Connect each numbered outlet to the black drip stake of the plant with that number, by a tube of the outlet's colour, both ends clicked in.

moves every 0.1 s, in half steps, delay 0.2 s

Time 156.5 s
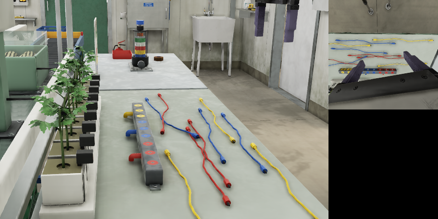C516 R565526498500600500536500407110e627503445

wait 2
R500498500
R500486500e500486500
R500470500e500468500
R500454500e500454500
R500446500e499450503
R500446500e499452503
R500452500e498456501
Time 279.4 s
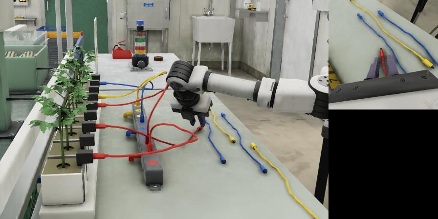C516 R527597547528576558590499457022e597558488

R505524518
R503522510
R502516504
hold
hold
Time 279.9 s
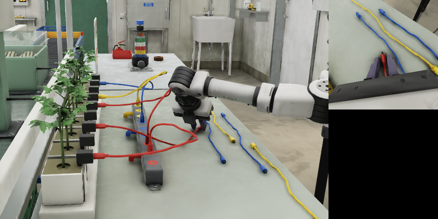C516 R528602552528576558591499458022e597561488

R500502500500500500478
hold
hold
hold
hold
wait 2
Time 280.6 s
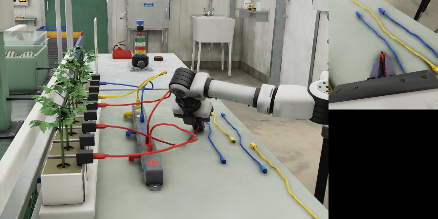C516 R528603552527576559591499458011e598562489

hold
R501484497495502503500
R502462490489504506500
R502434478481508510500
R503418462473512512500
R500412436466516516500
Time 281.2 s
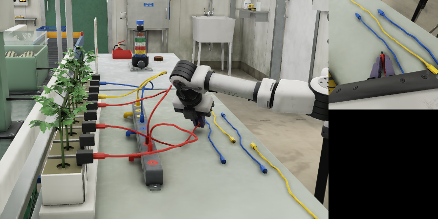C516 R528598550526580554590500456011e597559488

R498416415463516520500e514394475
R496424400464516522500e526386472
R495432394464516522500
R493440390465516523500
R491446389466516525500
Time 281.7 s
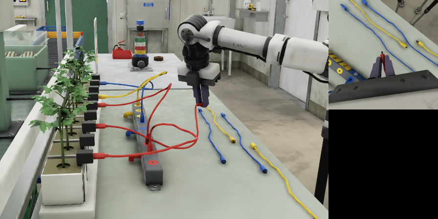C516 R528577530516596524583499445011e600535482

R485454388464516526500
R480462386463518529500
R470476389463522533500
R459486390463524536500
R449494396463524538500
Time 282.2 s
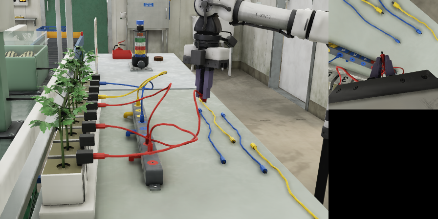C516 R524564501494599492574499433011e611520477

R440496401466524539500
R429500411468526542500
R422512422467526545500
R423544441472524545500
R432576462476520540500
